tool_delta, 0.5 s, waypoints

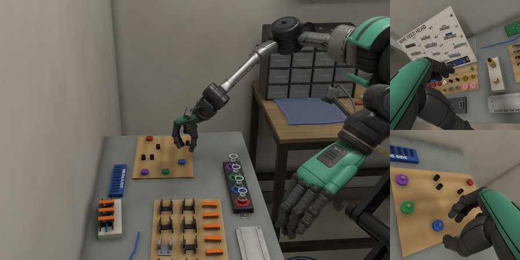R -32 752 1323, -1 100 -1, -76 0 65, 29, tips 15 25 125, 23 68 126, 7 68 125, -10 40 66, -21 39 60. L 195 506 655, 0 100 0, 90 0 44, 96, tips 15 12 123, 21 -106 124, 4 -106 125, -13 -107 122, -28 -104 102. Base. Camera 827, 0 47 89, 100 0 0

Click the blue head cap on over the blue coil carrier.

R506513528497503500500t500500500i500500500m500500500r500500500l501500499 L500500500500500500500 B500500500
